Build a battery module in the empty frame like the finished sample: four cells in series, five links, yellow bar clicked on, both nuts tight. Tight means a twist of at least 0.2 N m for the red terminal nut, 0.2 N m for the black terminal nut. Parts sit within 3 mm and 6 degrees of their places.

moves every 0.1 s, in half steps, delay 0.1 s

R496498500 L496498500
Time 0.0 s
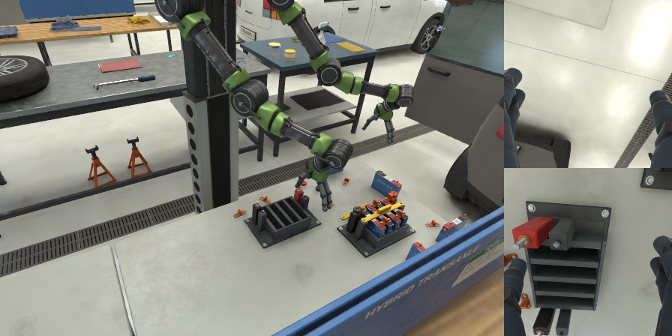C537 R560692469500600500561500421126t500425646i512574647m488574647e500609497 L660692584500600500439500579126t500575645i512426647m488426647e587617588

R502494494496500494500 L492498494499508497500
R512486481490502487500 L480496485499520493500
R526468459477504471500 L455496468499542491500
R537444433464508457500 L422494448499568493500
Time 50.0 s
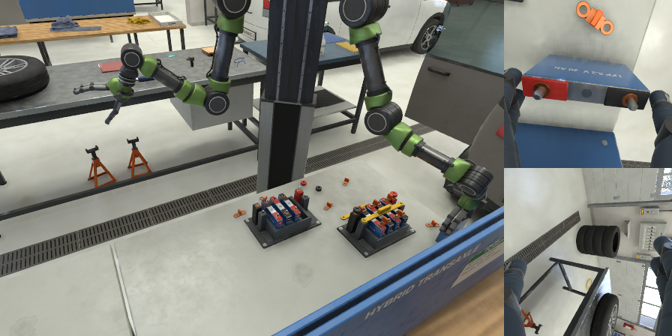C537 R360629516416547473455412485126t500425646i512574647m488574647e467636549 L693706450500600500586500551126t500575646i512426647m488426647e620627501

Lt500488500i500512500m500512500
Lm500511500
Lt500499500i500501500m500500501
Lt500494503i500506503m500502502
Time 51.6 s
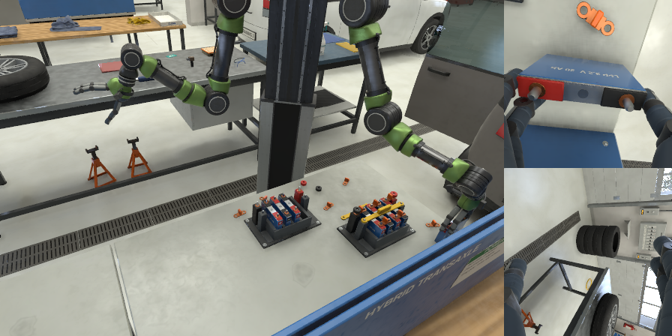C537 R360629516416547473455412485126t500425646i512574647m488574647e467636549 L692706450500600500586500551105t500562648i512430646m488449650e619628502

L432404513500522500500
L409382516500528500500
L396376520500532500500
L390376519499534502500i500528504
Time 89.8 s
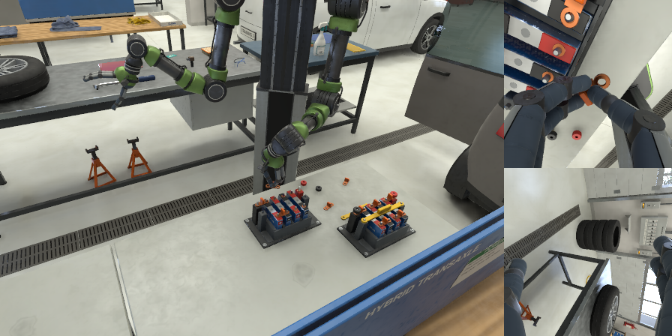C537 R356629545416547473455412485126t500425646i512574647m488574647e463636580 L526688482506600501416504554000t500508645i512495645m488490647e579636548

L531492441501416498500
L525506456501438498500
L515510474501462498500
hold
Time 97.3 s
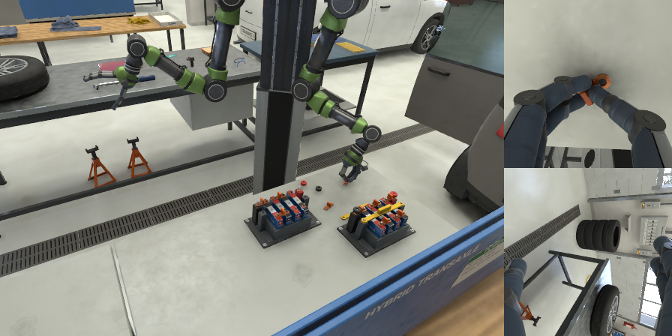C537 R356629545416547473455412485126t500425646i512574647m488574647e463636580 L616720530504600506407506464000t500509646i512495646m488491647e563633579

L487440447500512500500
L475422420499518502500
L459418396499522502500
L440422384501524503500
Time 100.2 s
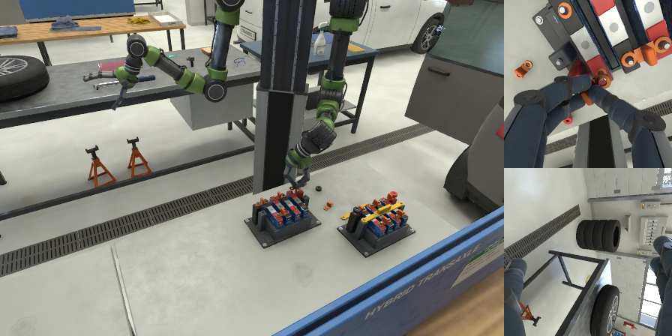C537 R356629545416547473455412485126t500425646i512574647m488574647e463636580 L548690483506600504401505514000t500509646i512495646m488491647e587637561

hold
hold
L501502503
hold
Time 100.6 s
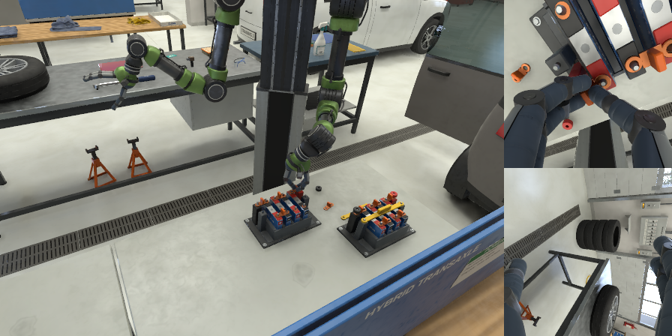C537 R356629545416547473455412485126t500425646i512574647m488574647e463636580 L548693483506600503401506514000t500509646i512495646m488491647e587637561

hold
hold
Lt500497499m500505498
L502498501t500499500m500502500
L502496501t500501500i500499500m500499500
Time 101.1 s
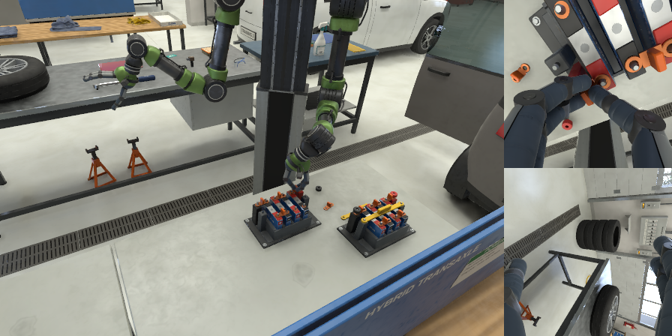C537 R356629545416547473455412485126t500425646i512574647m488574647e463636580 L548693483506600503401506514000t500509646i512495646m488491647e587637561

L502494501t500502500i500497500m500498500
L502486501t500503499i500496500m500497499
L506478502t500504499i500495500m500496499
L520472504500496500500t500508500i500491501m500492500
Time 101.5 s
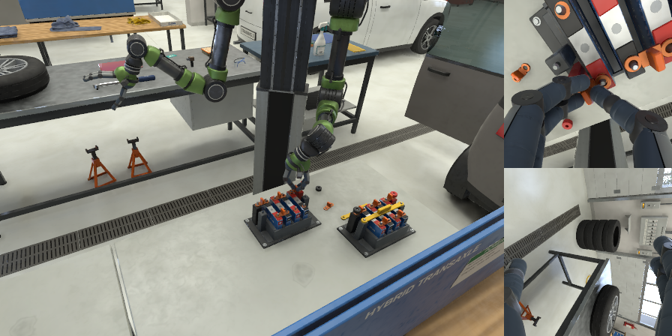C537 R356629545416547473455412485126t500425646i512574647m488574647e463636580 L548692483506600503401506514004t500512645i512492645m488489647e587637561

L542474509500492500500t500506500i500492501m500494500
L581488514500486500500i500494501
L614510517500480500500
L633544519500478500500i500498500
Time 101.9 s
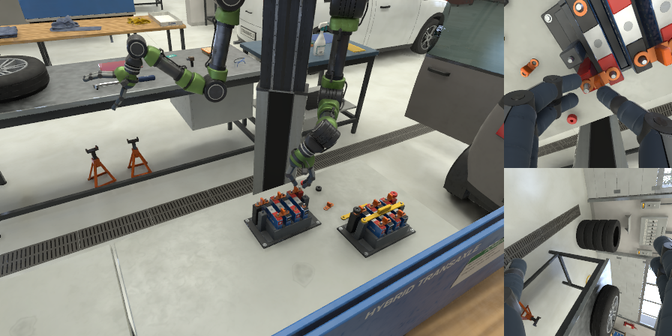C537 R356629545416547473455412485126t500425646i512574647m488574647e463636580 L555689484506600503401506509018t500518645i512484646m488483647e588637566

L635574519500478500500
L627598518500478500500
L614608517500480500500
L592598514501484498500
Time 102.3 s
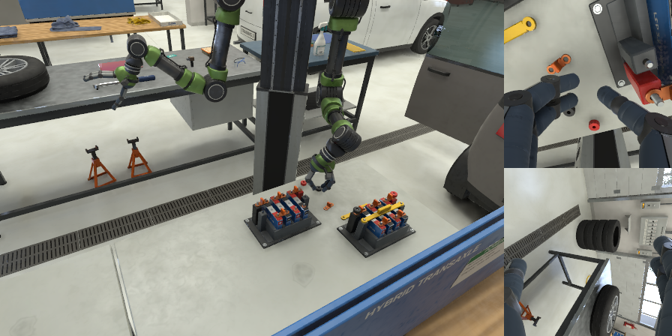C537 R356629545416547473455412485126t500425646i512574647m488574647e463636580 L575700486505600504400505497019t500518645i512483646m488482647e587637571

L566576512499488497500
L540546508
hold
L509508504
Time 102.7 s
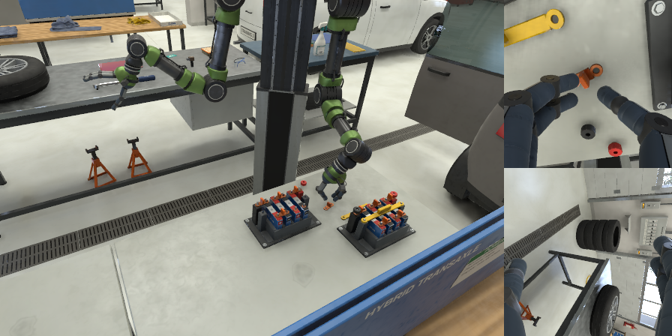C537 R356629545416547473455412485126t500425646i512574647m488574647e463636580 L586712488505600504401505490019t500518645i512482646m488482647e586637570

hold
hold
hold
L502512501
L502526501
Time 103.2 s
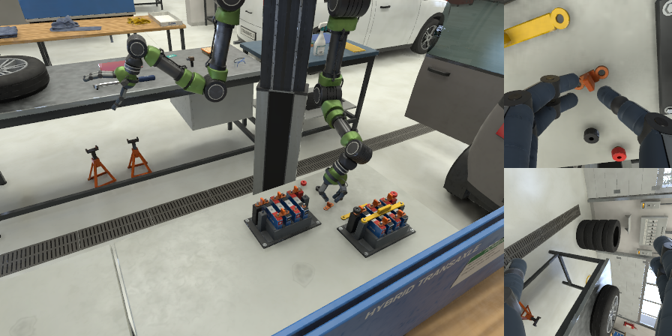C537 R356629545416547473455412485126t500425646i512574647m488574647e463636580 L586713488505600504401506490019t500518645i512482646m488482647e586637570

L502538501
L502542501
L501532503
hold
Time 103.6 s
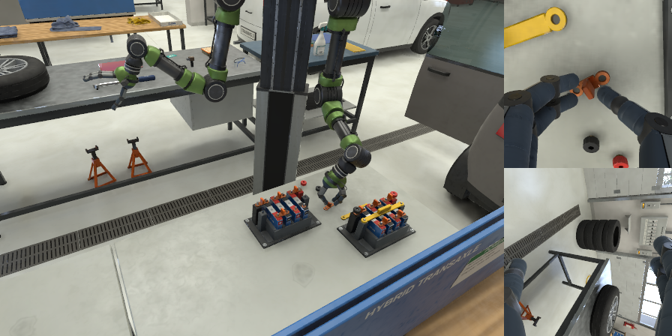C537 R356629545416547473455412485126t500425646i512574647m488574647e463636580 L586718488505600505401506490019t500518645i512482646m488482647e586637569

hold
Lt500496500i500504500m500505500
Li500505500m500506500
Lt500496500m500506500
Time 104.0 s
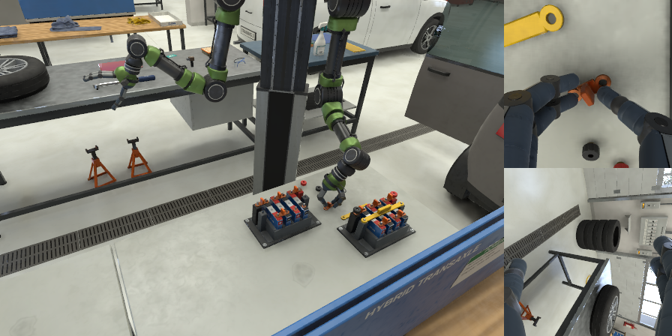C537 R356629545416547473455412485126t500425646i512574647m488574647e463636580 L586720488505600504401506490016t500517645i512484646m488484647e586637569

Lt500495500i500505500m500506499
Li500505500m500506499
Lt500495500i500505500m500506500
Lt500495500i500505500
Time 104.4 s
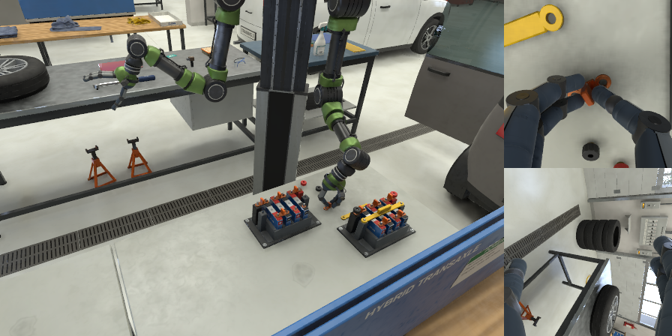C537 R356629545416547473455412485126t500425646i512574647m488574647e463636580 L586720488505600504401506490004t500512645i512490647m488491647e586637569

Lt500501500i500505500m500499500
L502500501502500501500t500498499i500501499m500503498
Lt500496498i500502499m500506498
Lt500495498
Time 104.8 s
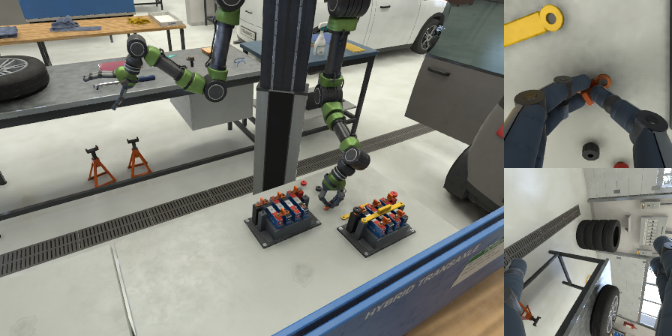C537 R356629545416547473455412485126t500425646i512574647m488574647e463636580 L586720488505600505401506490001t500511646i512494646m488491647e586637568

Lm500505498
Lm500505498
hold
hold
hold
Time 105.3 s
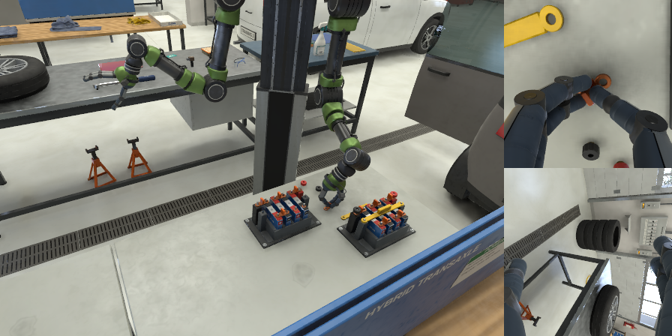C537 R356629545416547473455412485126t500425646i512574647m488574647e463636580 L586720488505600505401506490000t500510645i512495646m488492647e586637568

L493480497500502500500
L485458489500504500500
L467422475499506502500
L452394465499508502500
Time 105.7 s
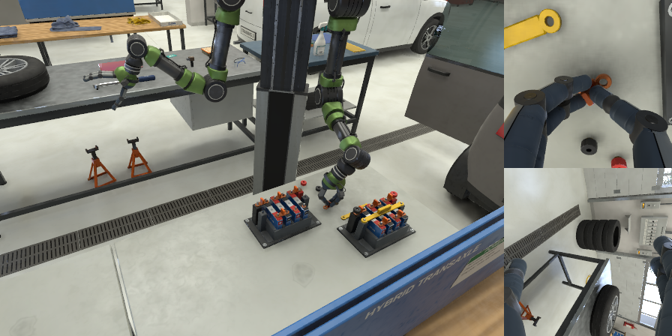C537 R356629545416547473455412485126t500425646i512574647m488574647e463636580 L584715487505600505400506492000t500510645i512495646m488492647e587637568

L435374453499512502500
L423368446499514502500
L410378436499516502500
L399396425499518502500
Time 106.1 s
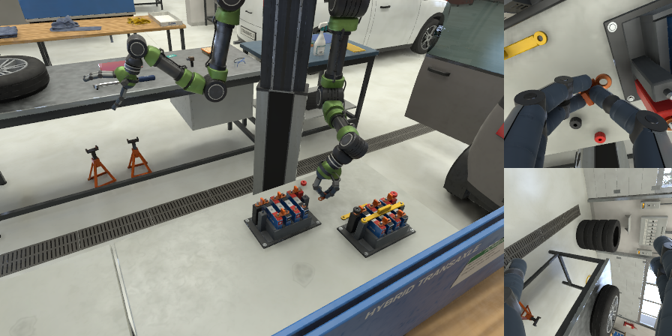C537 R356629545416547473455412485126t500425646i512574647m488574647e463636580 L573695478505600504400505499000t500510645i512495646m488492647e587637562

L385430417498520504500
L382462414500520504500
L396490426500518504500
L423506446
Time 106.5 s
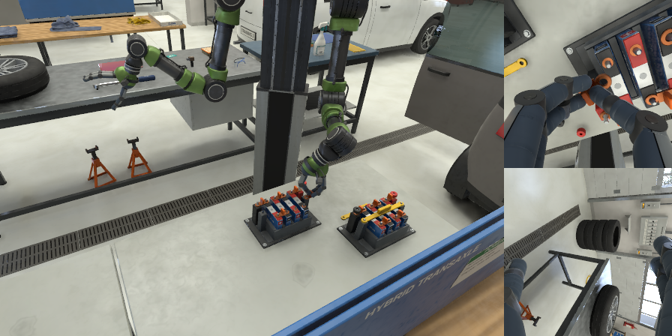C537 R356629545416547473455412485126t500425646i512574647m488574647e463636580 L555687464504600504401504509000t500510645i512495646m488492647e585636546

L455508468499508502500
L479506487
hold
hold
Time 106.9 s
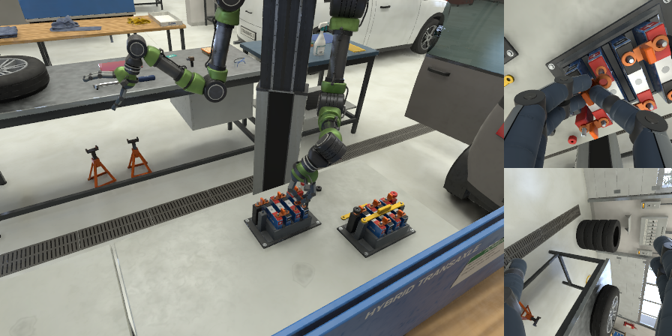C537 R356629545416547473455412485126t500425646i512574647m488574647e463636580 L549688460504600503401503513000t500510645i512495646m488492647e583635541

hold
hold
L503506499
L503514499501498498500
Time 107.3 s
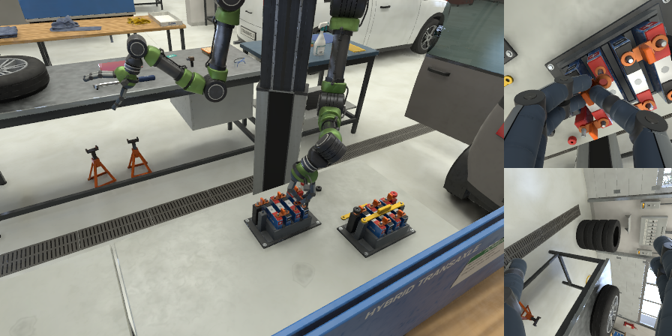C537 R356629545416547473455412485126t500425646i512574647m488574647e463636580 L549688460504600503401503513000t500510645i512495646m488492647e583635541

L504522500
L504528502502498496500
L504530502
L502528501
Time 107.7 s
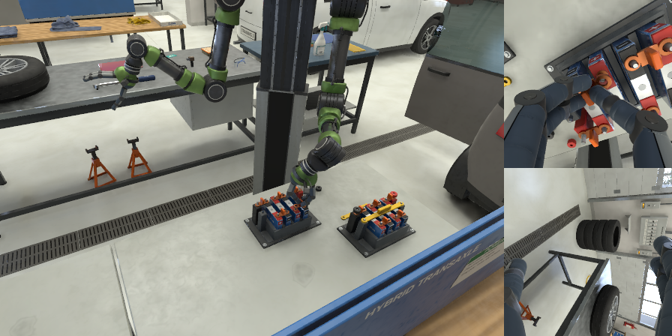C537 R356629545416547473455412485126t500425646i512574647m488574647e463636580 L549692460505600504401505512000t500510645i512495646m488492647e583634540

hold
L501510503
hold
hold
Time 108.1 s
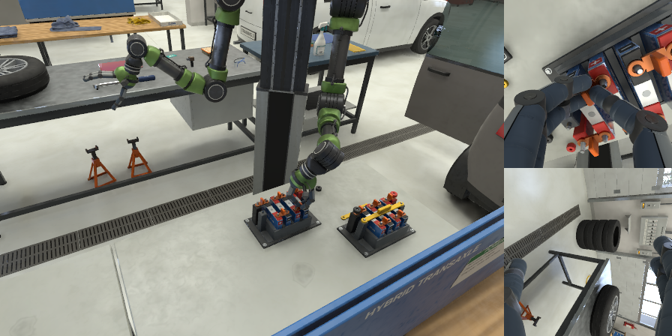C537 R356629545416547473455412485126t500425646i512574647m488574647e463636580 L549695460505600504401505512000t500510645i512495646m488492647e583634540

hold
hold
L502500501t500498500m500503499
L502498501t500499500m500501500
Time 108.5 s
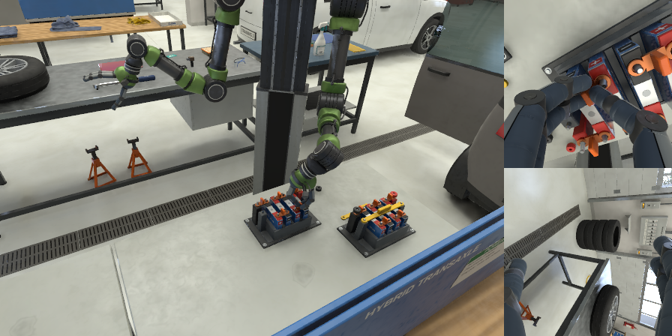C537 R356629545416547473455412485126t500425646i512574647m488574647e463636580 L549695460505600504401505512000t500510645i512495646m488492647e583634540

Lt500501500i500498500m500499500
L502494501t500503500i500497500m500497500
L502486501t500505500i500495500m500496500
L506476502t500501500i500500501m500501500
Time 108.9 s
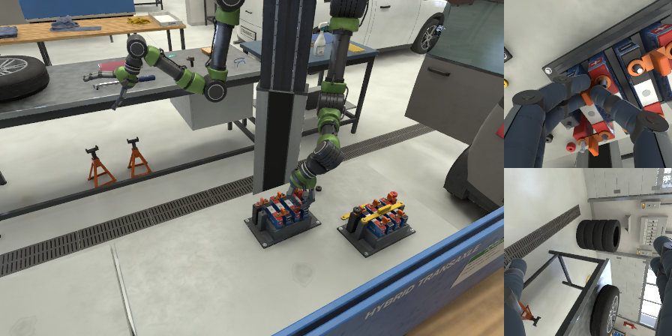C537 R356629545416547473455412485126t500425646i512574647m488574647e463636580 L549694460506600504401505512005t500512645i512492646m488489647e583634540

L517470507497506501500t500507500i500492501m500493500
L533466514495512502500t500507500i500489500m500491499
L567466526490526502500t500507500
L599470537485538505500i500493500
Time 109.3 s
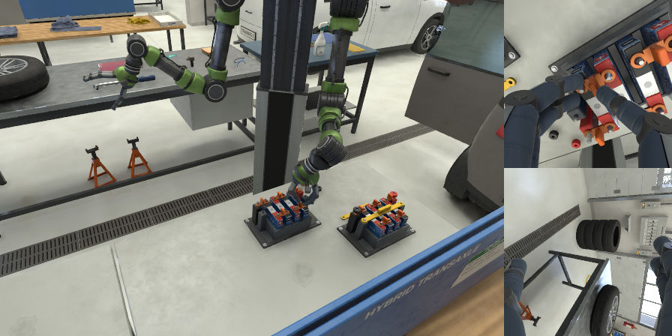C537 R356629545416547473455412485126t500425646i512574647m488574647e463636580 L553689461505600501402505517020t500519645i512483646m488482647e584635543

L628488547479550504500m500498500
L640506554471556501500
L645524558465558496500
L647532559458558491500
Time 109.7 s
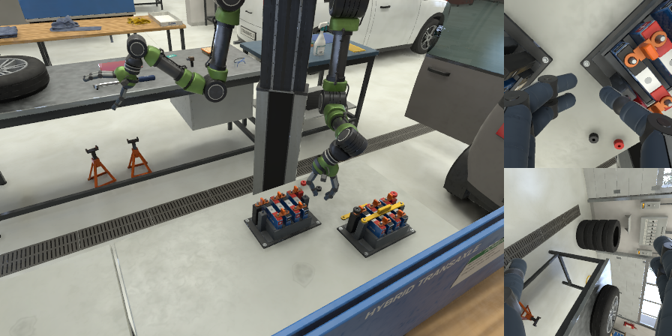C537 R356629545416547473455412485126t500425646i512574647m488574647e463636580 L574689469502599486410508543024t500521645i512480646m488480647e588637555

L647538559458558487500
L647540559460556481500
L646544556468554478500
L642550555477554477500
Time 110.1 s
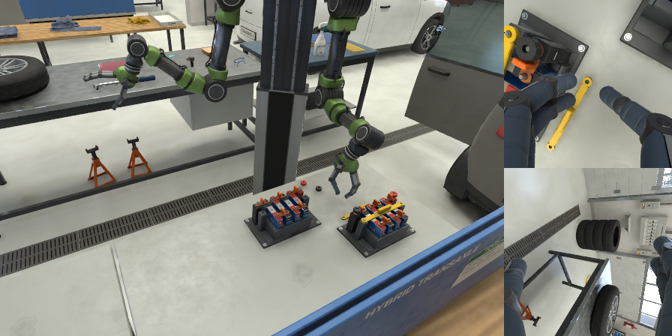C537 R356629545416547473455412485126t500425646i512574647m488574647e463636580 L597695477501593464428526564024t500521645i512480646m488480647e586637569

L632566548492550484500
L615582541506544492500
L585580529512534498500
L557568519513522501500
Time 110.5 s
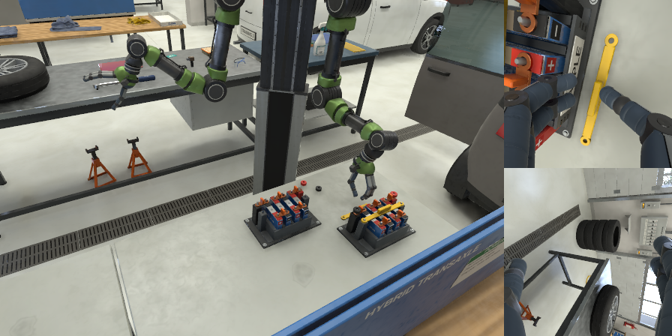C537 R356629545416547473455412485126t500425646i512574647m488574647e463636580 L615706484497592462448531580024t500521645i512480646m488480647e585637566

L532544511
hold
L507508505503502499500
hold
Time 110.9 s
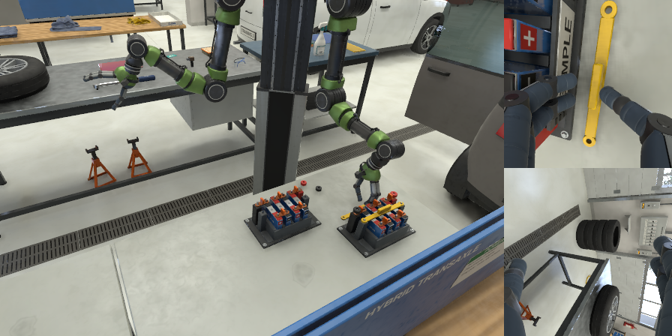C537 R356629545416547473455412485126t500425646i512574647m488574647e463636580 L619711485495594466452528583024t500521645i512480646m488480647e587637562

hold
hold
L501514498
L501530498
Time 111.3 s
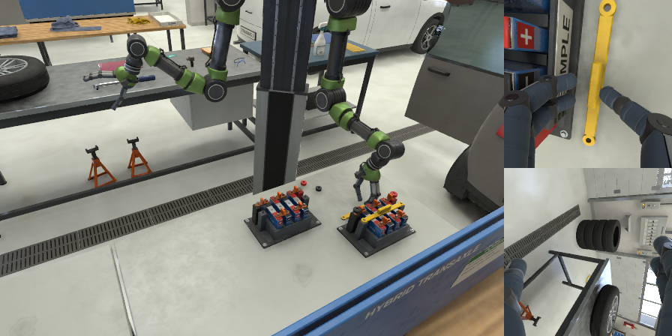C537 R356629545416547473455412485126t500425646i512574647m488574647e463636580 L619712485495594466452527584024t500521645i512480646m488480647e588637562

L500542500
L499546502
L499534502
hold
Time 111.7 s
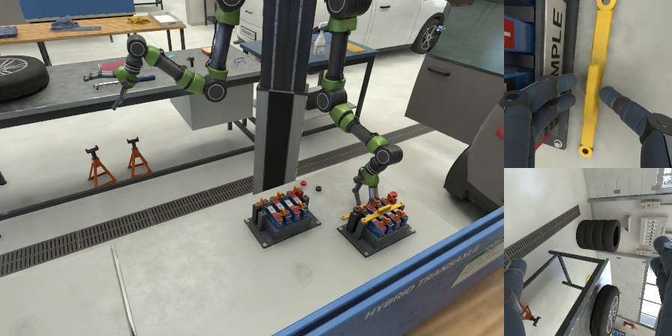C537 R356629545416547473455412485126t500425646i512574647m488574647e463636580 L619718485495594466452527584024t500521645i512480646m488480647e588637560

hold
Lt500496500i500503500m500504500
Lt500495500i500504500m500505500
Lt500495500i500504500m500505500
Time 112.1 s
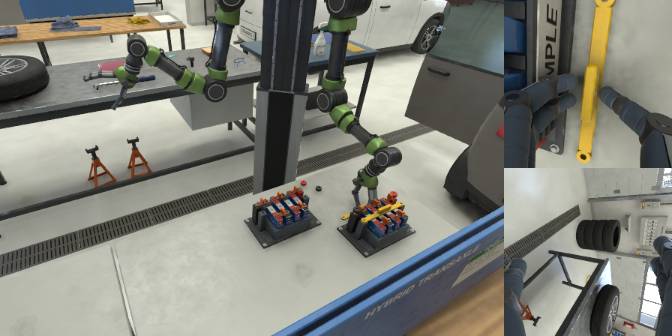C537 R356629545416547473455412485126t500425646i512574647m488574647e463636580 L619719485495594466452527583019t500518645i512482646m488483647e589637560

Lt500495500i500504500m500505500
Lt500495500i500504500m500505500
Lt500495500i500504500m500505500
Lt500500499i500504500m500501500
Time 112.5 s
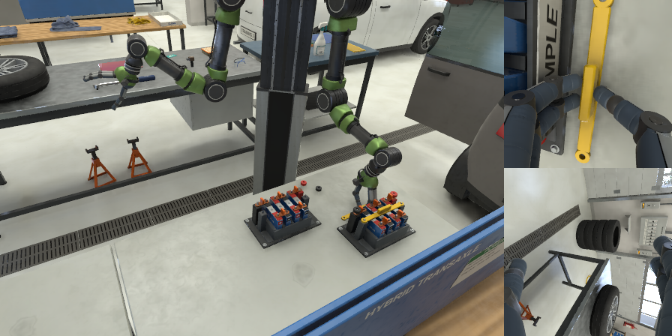C537 R356629545416547473455412485126t500425646i512574647m488574647e463636580 L619719485495594466452527583010t500514646i512486647m488487647e589637560

L501500503t500495498i500504499m500505498
Lt500485493i500511496m500512495
Lt500476487i500517492m500518491
Lt500475486i500518491m500520490
